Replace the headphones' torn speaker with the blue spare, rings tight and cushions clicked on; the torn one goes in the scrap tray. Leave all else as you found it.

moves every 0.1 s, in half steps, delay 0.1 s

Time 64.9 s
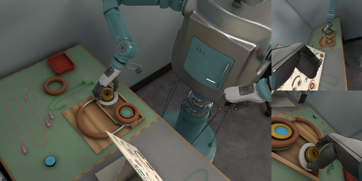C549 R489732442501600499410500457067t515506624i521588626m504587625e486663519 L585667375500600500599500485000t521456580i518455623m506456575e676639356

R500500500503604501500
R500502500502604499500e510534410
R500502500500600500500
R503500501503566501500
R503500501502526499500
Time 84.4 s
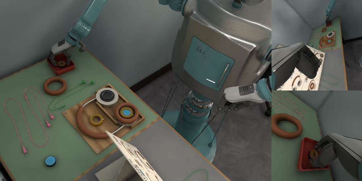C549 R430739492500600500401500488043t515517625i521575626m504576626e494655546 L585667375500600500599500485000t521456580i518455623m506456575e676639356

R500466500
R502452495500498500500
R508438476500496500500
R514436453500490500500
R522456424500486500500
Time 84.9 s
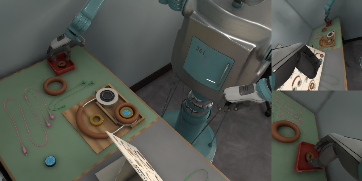C549 R431727488500600500401500486043t515517625i521575626m504576626e495652548 L585666375500600500599500485000t521456580i518455623m506456575e676639356

R525478404500482500500
R530492395500480500500e472500445
R531494397500480500500
R531492397500480500500
R531494397500480500500
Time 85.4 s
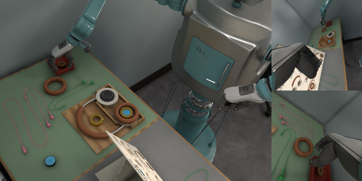C549 R438722466499600500404499471043t515517625i521575626m504576626e490652537 L585666375500600500599500485000t521456580i518455623m506456575e676639356

R530496395500478500500
R530496395499478498500
R531494397499480498500e486500424
R531494397500480500500e491496424
R531494397500480500500e495500420
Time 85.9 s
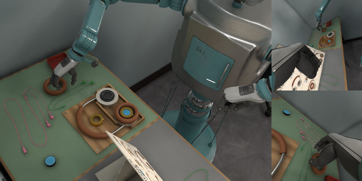C549 R446721438501600500412501453043t515517625i521575626m504576626e485654519 L585667375500600500599500485000t521456580i518455623m506456575e676639356

R531494397500480500500e501504421
R531494397498480501500e505504417
R531494397498480501500e509502412
R531494397498480501500
R531494397500480500500
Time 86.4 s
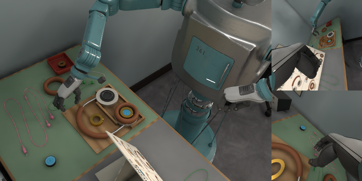C549 R454719411500600500422500437043t515517625i521575626m504576626e485654496 L585666375500600500599500485000t521456580i518455623m506456575e676639356

R528494405500482500500
R526496418498484501500
R519498436498486501500
R513498455500490500500
R506498477
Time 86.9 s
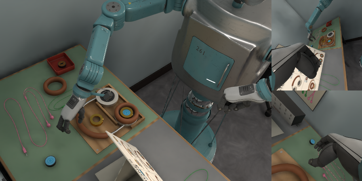C549 R461718387500600500433500426043t515517625i521575626m504576626e492656476 L585667375500600500599500485000t521456580i518455623m506456575e676639356

R503500492
R500500500
hold
B501500500
B509499500
B524498500
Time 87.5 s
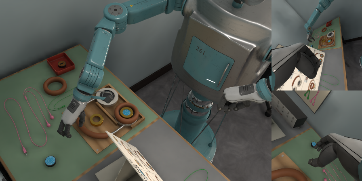C549 R461718384500600500434500425043t515517625i521575626m504576626e493656473 L585666375500600500599500485000t521456580i518455623m506456575e676639356

R496504497500500500500 B539498500
B549498500
B551497501
B545497501
B533498500
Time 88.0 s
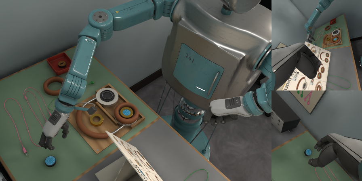C549 R444718368500600500434500425043t515517625i521575626m504576626e474656455 L568667358500600500599500485000t521456580i518455623m506456575e657639339

B516499500
hold
hold
hold
hold
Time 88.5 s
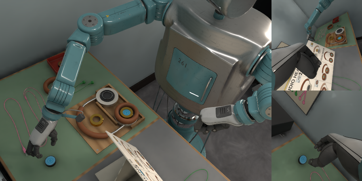C549 R440717364500600500434500425043t515517625i521575626m504576626e472656453 L564666355500600500599500485000t521456580i518455623m506456575e655639336

hold
hold
R500512500i500501500
R502530499t500496500i500505500m500505500
R502548499
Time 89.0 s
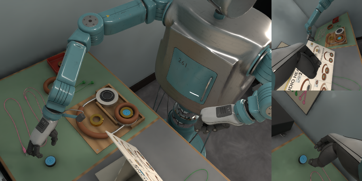C549 R440718364500600500434500425043t515517625i521575626m504576626e472657453 L564666355500600500599500485000t521456580i518455623m506456575e655639336

R502560499
R502566499
R502564499
R502552499
R500538500
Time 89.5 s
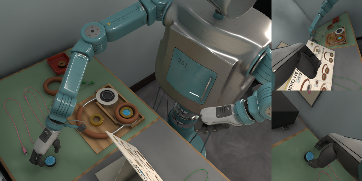C549 R440735364500600500434500425052t515514625i521580626m504581626e476667449 L563667354500600500599500485000t521456580i518455623m506456575e654639336

R500524500
R500516500
hold
R500502500
hold
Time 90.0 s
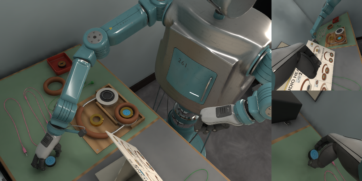C549 R441740364500600500434500425052t515514625i521580626m504581626e477669448 L563666355500600500599500485000t521456580i518455623m506456575e654639336

hold
Rt500506500i500495500m500494500
hold
Rt500506500i500495500
Rt500505500i500494500m500494500
Rt500504500i500494500m500494500
Rt500504500i500494500m500494500
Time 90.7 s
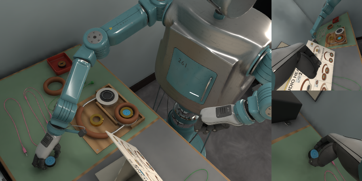C549 R441740364500600500434500425039t515520625i521574626m504574626e477669448 L563667355500600500599500485000t521456580i518455623m506456575e654639336

Rt500500499m500499500
Rt500505499i500497499m501499499
Rt500509498i500496499m501498499
Rt501513498i500494499m500497499
Ri500494499
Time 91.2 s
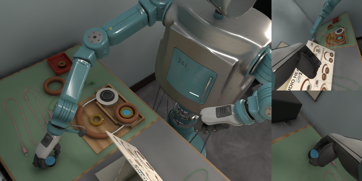C549 R440740364500600500434500425035t515521624i521570626m504571625e477669448 L563667355500600500599500485000t521456580i518455623m506456575e654639336

Ri499493498m500495499
R500496500i499492498
R500488500
R500472500
R500454500e483468511
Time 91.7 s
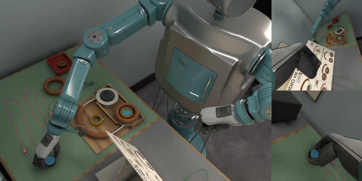C549 R441738364500600500434500424033t515522624i521570625m504570626e476667449 L563667354500600500599500485000t521456580i518455623m506456575e654639336

R504438512
R514430531500498500500
R526438556500496500500
R535460579500494500500
R542482593502494499500
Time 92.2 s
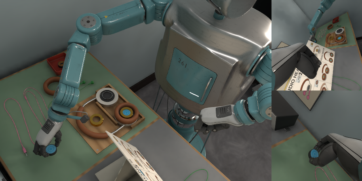C549 R443724370500600500435499424033t515522624i521570625m504570626e469659459 L563666354500600500599500485000t521456580i518455623m506456575e654639336

R544490596502494499500e474482599
R547492597501494497500e482484597
R547492597501494497500e490488595
R545492598502494499500e497492596
R544492596502492499500e503494595
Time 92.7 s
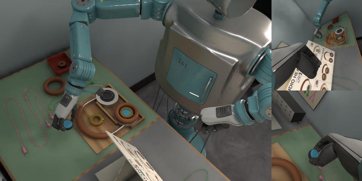C549 R455720394500600499440499420033t515522624i521570625m504570626e462655486 L563666354500600500599500485000t521456580i518455623m506456575e654639336

R543494590502492499500e508490586
R540494583502494499500
R532494567
R523496551501496497500
R514498531
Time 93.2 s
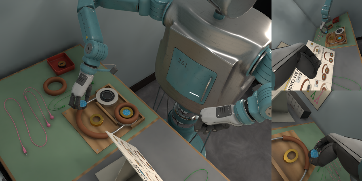C549 R466718417499600500444499417033t515522624i521570625m504570626e465653507 L564667355500600500599500485000t521456580i518455623m506456575e654639336

hold
hold
R500500500
hold
R500500500 B495500500
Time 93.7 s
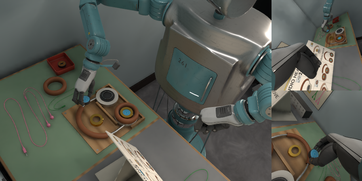C549 R468718421500600500445500416033t515522624i521570625m504570626e466653512 L563667354500600500599500485000t521456580i518455623m506456575e654639336

B483500500
B468501500
B456502499
B450502499
B452501500
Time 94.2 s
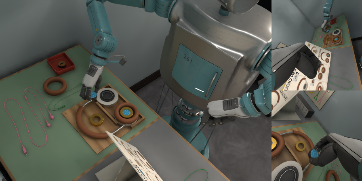C549 R478717432500600500445500417033t515522624i521570625m504570626e479653524 L574666365500600500599500485000t521456580i518455623m506456575e667639348

B461501500
B475501500
hold
hold
hold
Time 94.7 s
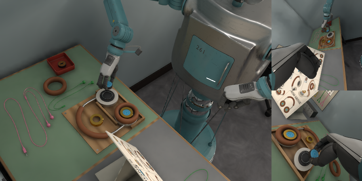C549 R490717443500600500445500417033t515522624i521570625m504570626e488653533 L585666376499600500599500485000t521456580i518455623m506456575e676639357

hold
hold
hold
hold
R500510500
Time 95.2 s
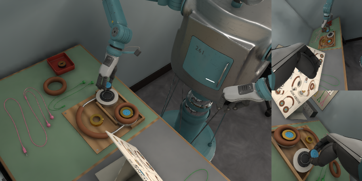C549 R489718442500600500445500417033t515522624i521570625m504570626e487653532 L584667375500600500599500485000t521456580i518455623m506456575e675639356

R501520502
R503534501
R502540499
R500536500
R500526500
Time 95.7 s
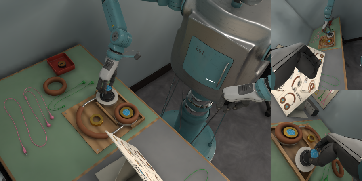C549 R489725442500600500445500417033t515522624i521570625m504570626e487656531 L584667375500600500599500485000t521456580i518455623m506456575e675639357

R500514500
hold
hold
hold
R500500500
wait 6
R502508499
R504516498
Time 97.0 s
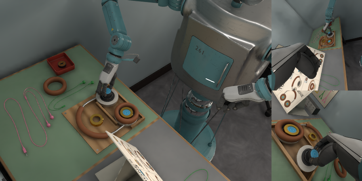C549 R489728442500600500445500417033t515522624i521570625m504570626e487657530 L584667375500600500599500485000t521456580i518455623m506456575e675639357

R504516498
R500512500
R501510502
R501510502
R500510500
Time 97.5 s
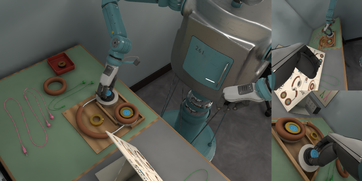C549 R489731442500600500445500417033t515522624i521570625m504570626e487658530 L584667375500600500599500485000t521456580i518455623m506456575e675639357

R499508498
R500506500
R500502500
hold
hold
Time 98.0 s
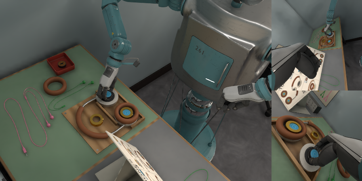C549 R489733442500600500445500417033t515522624i521570625m504570626e487659529 L584667375500600500599500485000t521456580i518455623m506456575e675639357

Rt501506499i500497499m500498499
Rt499500500i500499500m500499500
Rt500499500i500501500m500501500
Rt500498500i500502500m500502500
Rt500498500i500503500m500503500
Rt500498500i500503500m500503500
Rt500493500i500508500m500508500
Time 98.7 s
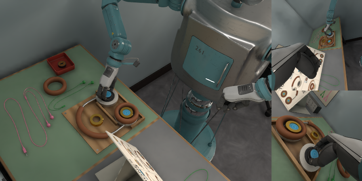C549 R489733442500600500445500417039t515519625i521573625m504573626e487659529 L584667375500600500599500485000t521456580i518455623m506456575e675639357

Rt500488500i500513500m500513500
Rt500488500i500513500m500513500
hold
hold
hold
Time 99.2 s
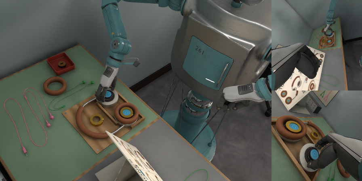C549 R489733442500600500445500417067t515506625i521588626m504588626e487659529 L584667375500600500599500485000t521456580i518455623m506456575e675639357

R500492500
R500478500
R499464494500492500500
R496456484500478500500
R490464471500458500500
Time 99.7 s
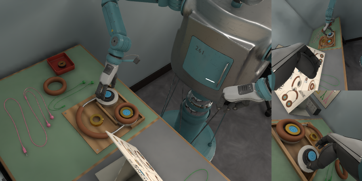C549 R489727441500600500448500414067t515506625i521588626m504588626e487657530 L584666375500600500599500485000t521456580i518455623m506456575e675639357

R485482458502436499500e490470471
R484494450502428499500e485464449
R483496448498430501500e487474444
R483498453498436501500
R484500454500434500500e494522440
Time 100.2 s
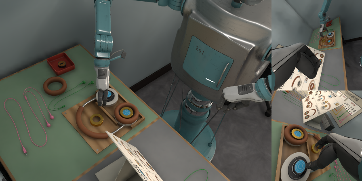C549 R485724429500600501502501400067t515506625i521588626m504588626e484650522 L584667375500600500599500485000t521456580i518455623m506456575e675639357

R485500452500430500500e498546429
R485502449500426500500
R484502446500422500500
R485504447498424501500
R489510461497444499500
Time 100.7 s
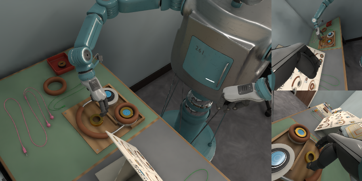C549 R481724416500600501563501422067t515506625i521588626m504588626e484659501 L584666375500600500599500485000t521456580i518455623m506456575e675639357

R492516479500466500500
R494510492
hold
hold
hold
hold
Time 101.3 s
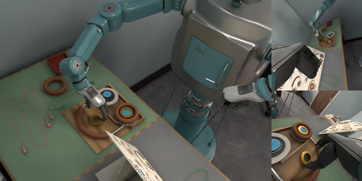C549 R479726411500600500578500438067t515506625i521588626m504588626e489663485 L584666375500600500599500485000t521456580i518455623m506456575e675639357

R500514500
R500528500
R499542498
R498548496
R499544498
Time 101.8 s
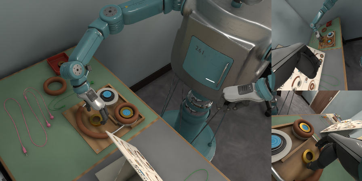C549 R479734411500600501578500438067t515506625i521588626m504588626e490667483 L584667375500600500599500485000t521456580i518455623m506456575e675639357

R500532500
R498522501
R500516500
hold
R500502500
